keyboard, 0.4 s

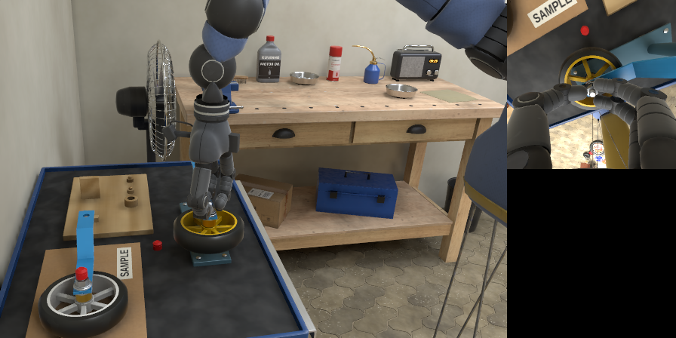R -57 441 816, 0 100 0, 25 0 97, 8, tips 0 -18 159, 15 12 159, -15 14 160. Camera 531, 2 40 92, 100 -5 0

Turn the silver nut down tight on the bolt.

> f1 e43 x8
